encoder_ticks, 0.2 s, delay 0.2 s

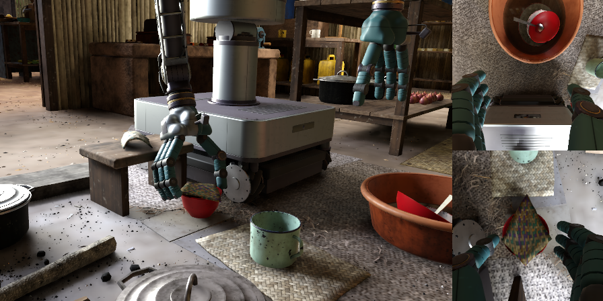R joints 67 113 -15 77 -26 -48 65, 211 -400 88, 38 -10 -92, -21 -98 2, 146, tips 0 -89 232, 37 85 235, 0 86 235, -37 85 234. L joints 3 91 6 89 88 -26 0, 552 0 366, 0 0 -100, 0 -100 0, 202, tips 0 120 232, 37 -117 234, 0 -117 234, -37 -117 234. Torso joints 23. Camera 1002 -1167 478, -64 73 -25, 74 67 3
2813,3328,1882,2919,1748,1503,2787,146,0,-89,232,37,85,235,0,86,235,-37,85,234,2077,3083,2120,3063,3044,1748,2046,202,0,120,232,37,-117,234,0,-117,234,-37,-117,234,23

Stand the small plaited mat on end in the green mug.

2812,3328,1882,2920,1749,1503,2787,138,0,-83,232,37,80,235,0,83,234,-37,80,235,2077,3083,2120,3063,3044,1748,2047,202,0,120,232,37,-117,234,0,-117,234,-37,-117,234,23
